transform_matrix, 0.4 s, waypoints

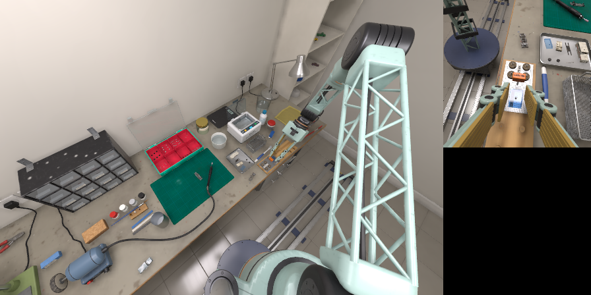R 702 90 823, -49 29 -82, 51 86 0, 34. Base. Camera 47 234 1758, 53 19 -83, 34 -94 0
matrix: -0.705 0.509 -0.493 0.702 0.416 0.861 0.294 0.090 0.575 0.003 -0.818 0.823; gripper: 0.034
base: 0.000 0.000 0.000

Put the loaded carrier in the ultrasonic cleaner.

matrix: -0.660 0.588 -0.467 0.700 0.478 0.809 0.343 0.092 0.580 0.003 -0.815 0.867
